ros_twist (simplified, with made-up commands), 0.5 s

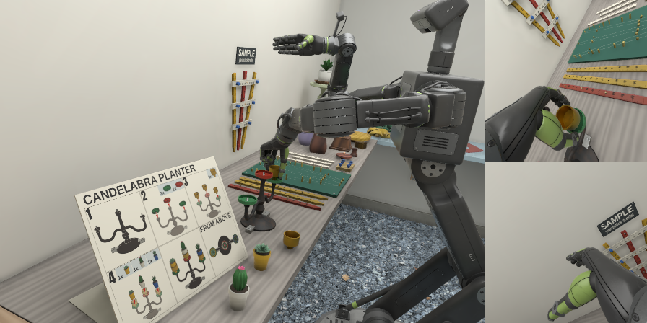R 505 -122 570, 62 75 -23, 78 -61 13, 96, tips 15 -12 123, 21 106 124, 4 106 125, -13 107 122, -28 104 102. L 466 55 152, -1 2 -100, -63 77 2, 56, tips 15 -11 124, 24 -82 125, 7 -82 125, -10 -40 66, -22 -39 59. Base. Camera 296 1258 545, 22 -93 -29, -96 -26 9

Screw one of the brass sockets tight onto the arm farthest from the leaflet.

right_twist: {linear: {x: 0.000, y: 0.000, z: 0.000}, angular: {x: 0.00, y: 0.00, z: 0.00}}
right_gripper: {position: 0.096}
right_thumb: {thumb_x: 0.000, thumb_y: 0.000, thumb_z: 0.000}
right_index: {index_x: 0.000, index_y: 0.000, index_z: 0.000}
right_middle: {middle_x: 0.000, middle_y: 0.000, middle_z: 0.000}
right_ring: {ring_x: 0.000, ring_y: 0.000, ring_z: 0.000}
right_little: {little_x: 0.000, little_y: 0.000, little_z: 0.000}
left_twist: {linear: {x: 0.004, y: 0.004, z: 0.001}, angular: {x: 0.02, y: -0.02, z: 1.78}}
left_gripper: {position: 0.056}
left_thumb: {thumb_x: 0.000, thumb_y: 0.000, thumb_z: 0.000}
left_index: {index_x: 0.000, index_y: 0.000, index_z: 0.000}
left_middle: {middle_x: 0.000, middle_y: 0.000, middle_z: 0.000}
left_ring: {ring_x: 0.000, ring_y: 0.000, ring_z: 0.000}
left_little: {little_x: 0.000, little_y: 0.000, little_z: 0.000}
cmd_vel: {linear: {x: 0.000, y: 0.000}, angular: {z: 0.000}}
